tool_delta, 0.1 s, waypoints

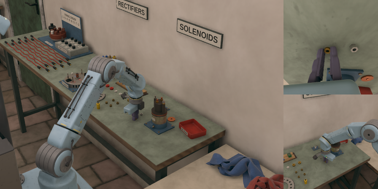R -40 1066 1707, 0 100 0, 57 0 82, 13. Camera 1080, 0 48 88, 100 1 0

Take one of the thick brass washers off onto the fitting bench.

R500500500501500499509
